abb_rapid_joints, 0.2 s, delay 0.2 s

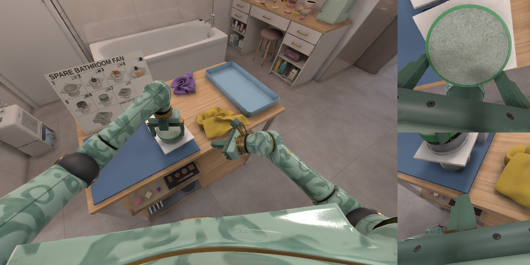R joints 6 33 -28 113 -143 59 -43, 413 -109 105, 42 66 -62, 83 -55 -2, 0. L joints 48 10 -50 81 88 -132 -88, 479 77 122, 0 1 -100, -8 -100 -1, 107. Torso joints 429. Base. Camera 110 -9 635, 57 -7 -82, -11 -99 0
T_ROB_R: MoveAbsJ [6.0,32.8,-27.7,112.8,-142.7,58.8,-43.3], vmax, fine, tool0;
T_ROB_R: g_MoveTo 0.0;
T_ROB_L: MoveAbsJ [48.3,10.0,-50.1,81.0,87.7,-132.0,-88.5], vmax, fine, tool0;
T_ROB_L: g_MoveTo 106.6;
Set_torso [429.0];
Set_base [0.0,0.0,0.0];

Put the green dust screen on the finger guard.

T_ROB_R: MoveAbsJ [6.0,32.9,-27.6,112.8,-142.6,58.8,-43.4], vmax, fine, tool0;
T_ROB_L: MoveAbsJ [48.1,9.5,-50.3,81.1,86.9,-131.2,-89.0], vmax, fine, tool0;
T_ROB_L: g_MoveTo 103.7;
